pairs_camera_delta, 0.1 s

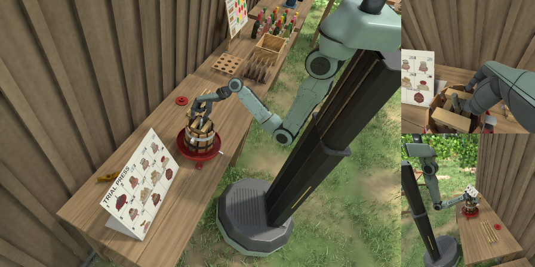R -14 -83 1304, -33 90 29, -88 -40 26, 15, tips 19 32 149, 20 80 150, 8 52 88, -13 48 79. Base. Camera 1158, 8 -65 -75

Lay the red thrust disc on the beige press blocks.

position x=-1 y=-18 z=-8 rotation rx=-0.1 ry=+0.8 rz=+1.0 grip=-1 thumb thumb_x=+0 thumb_y=-1 thumb_z=+0 index index_x=+0 index_y=+0 index_z=+0 middle middle_x=+0 middle_y=+0 middle_z=+1 ring ring_x=+0 ring_y=+0 ring_z=+0 | base forward=+0 left=+0 turn_left=+0.0
